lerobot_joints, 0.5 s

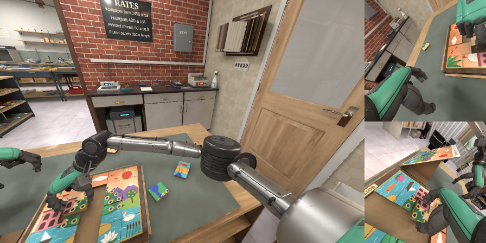R joints 84 6 -82 77 90 -59 -24, 463 177 55, 0 0 -100, 1 100 0, 52, tips 15 12 124, 24 79 125, 7 79 125, -10 42 57, -22 41 52. L joints 100 60 -99 66 123 -60 -54, 602 368 83, -1 0 -100, -64 77 1, 66, tips 15 -6 124, 24 -87 125, 6 -87 125, -10 -40 66, -22 -39 59. Torso joints 238. Base. Camera 147 -33 468, 82 -34 -47, -36 -93 5
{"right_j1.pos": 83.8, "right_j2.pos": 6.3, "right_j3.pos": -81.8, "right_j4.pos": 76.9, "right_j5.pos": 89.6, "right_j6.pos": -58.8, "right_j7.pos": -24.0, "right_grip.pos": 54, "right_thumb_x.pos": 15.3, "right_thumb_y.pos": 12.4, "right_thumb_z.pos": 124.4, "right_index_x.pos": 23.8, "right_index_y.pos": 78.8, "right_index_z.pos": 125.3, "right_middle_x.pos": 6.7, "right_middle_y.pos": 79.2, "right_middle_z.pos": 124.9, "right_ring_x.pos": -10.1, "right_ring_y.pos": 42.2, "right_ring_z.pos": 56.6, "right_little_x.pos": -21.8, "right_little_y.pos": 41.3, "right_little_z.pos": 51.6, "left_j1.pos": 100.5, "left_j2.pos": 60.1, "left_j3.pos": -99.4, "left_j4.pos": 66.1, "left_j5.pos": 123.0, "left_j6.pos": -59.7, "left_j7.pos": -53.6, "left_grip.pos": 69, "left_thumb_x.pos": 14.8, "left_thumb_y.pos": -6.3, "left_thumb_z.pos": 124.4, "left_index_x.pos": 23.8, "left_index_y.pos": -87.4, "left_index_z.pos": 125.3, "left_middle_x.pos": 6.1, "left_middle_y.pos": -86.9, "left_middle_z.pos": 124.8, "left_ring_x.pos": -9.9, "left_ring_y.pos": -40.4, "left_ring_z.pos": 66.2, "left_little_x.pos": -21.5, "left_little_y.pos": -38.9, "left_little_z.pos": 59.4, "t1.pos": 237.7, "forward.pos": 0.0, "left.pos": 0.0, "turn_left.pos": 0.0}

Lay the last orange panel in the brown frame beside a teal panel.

{"right_j1.pos": 82.9, "right_j2.pos": 6.0, "right_j3.pos": -82.5, "right_j4.pos": 76.0, "right_j5.pos": 89.1, "right_j6.pos": -58.5, "right_j7.pos": -25.3, "right_grip.pos": 38, "right_thumb_x.pos": 15.9, "right_thumb_y.pos": 20.1, "right_thumb_z.pos": 123.8, "right_index_x.pos": 23.8, "right_index_y.pos": 74.2, "right_index_z.pos": 124.4, "right_middle_x.pos": 6.6, "right_middle_y.pos": 76.3, "right_middle_z.pos": 124.3, "right_ring_x.pos": -10.6, "right_ring_y.pos": 41.7, "right_ring_z.pos": 57.0, "right_little_x.pos": -21.2, "right_little_y.pos": 40.5, "right_little_z.pos": 52.2, "left_j1.pos": 100.4, "left_j2.pos": 60.1, "left_j3.pos": -99.4, "left_j4.pos": 66.1, "left_j5.pos": 123.0, "left_j6.pos": -59.7, "left_j7.pos": -53.6, "left_grip.pos": 69, "left_thumb_x.pos": 15.0, "left_thumb_y.pos": -6.6, "left_thumb_z.pos": 124.4, "left_index_x.pos": 23.9, "left_index_y.pos": -87.6, "left_index_z.pos": 125.3, "left_middle_x.pos": 6.2, "left_middle_y.pos": -86.4, "left_middle_z.pos": 124.6, "left_ring_x.pos": -10.0, "left_ring_y.pos": -40.6, "left_ring_z.pos": 65.4, "left_little_x.pos": -21.4, "left_little_y.pos": -39.4, "left_little_z.pos": 59.2, "t1.pos": 237.7, "forward.pos": 0.0, "left.pos": -0.1, "turn_left.pos": 0.0}
